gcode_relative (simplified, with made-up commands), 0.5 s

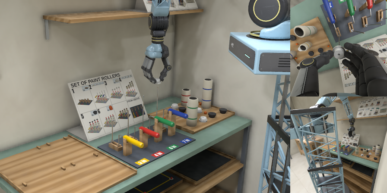R 442 -458 282, 0 0 -100, 93 37 0, 32, tips 0 -28 176, 30 24 178, 0 27 179, -30 24 178. Base. Camera 508 1262 750, -1 -95 -32, -100 0 1

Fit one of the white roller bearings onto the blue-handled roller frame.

G91 G1 X-5.3 Y11.3 Z-1.5 A0.0 B-0.8 C0.0 S16.3
M100 (thumb) 0.0 -1.4 0.9
